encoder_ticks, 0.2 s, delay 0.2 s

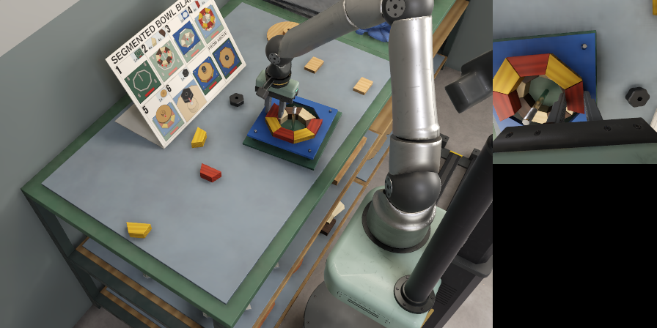R joints 54 34 42 113 -31 43 89, 483 -156 68, 3 2 -100, 99 13 3, 29. Torso joints 496. Camera -18 739 1162, 34 -50 -80, -84 -55 -1
2658,2437,2527,3336,1697,2540,3056,29,496

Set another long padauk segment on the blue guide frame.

2656,2438,2524,3337,1695,2537,3057,44,496
